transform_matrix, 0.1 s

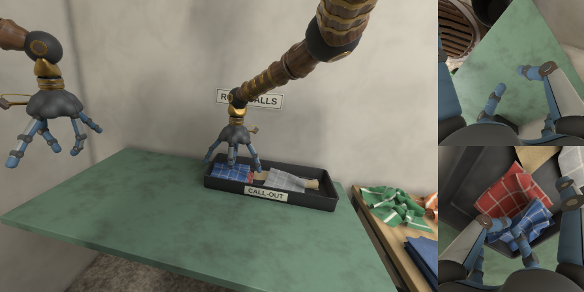R 790 -53 75, -4 0 -100, -100 0 4, 2, tips 0 -12 178, 116 0 177, 0 9 178, -115 0 177. L 437 407 207, 0 0 -100, -4 100 0, 40, tips 0 30 179, 146 0 158, 0 -29 179, -146 0 157. Base. Camera -42 -196 485, 90 22 -36, 26 -96 6
right matrix: 0.003 -0.999 -0.038 0.790 -1.000 -0.003 0.005 -0.053 -0.005 0.038 -0.999 0.075; gripper: 0.002; thumb: 0.000 -0.012 0.178; index: 0.116 0.000 0.177; middle: 0.000 0.009 0.178; ring: -0.115 0.000 0.177
left matrix: -0.999 -0.038 0.001 0.437 -0.038 0.999 0.001 0.407 -0.001 0.001 -1.000 0.207; gripper: 0.040; thumb: 0.000 0.030 0.179; index: 0.146 0.000 0.158; middle: 0.000 -0.029 0.179; ring: -0.146 0.000 0.157
base: 0.000 0.000 0.000

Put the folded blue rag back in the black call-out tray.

right matrix: 0.003 -1.000 -0.012 0.798 -1.000 -0.003 0.003 -0.052 -0.003 0.012 -1.000 0.072; gripper: 0.000; thumb: 0.000 -0.004 0.173; middle: 0.000 -0.006 0.169
left thumb: 0.000 0.029 0.179; index: 0.146 0.000 0.157
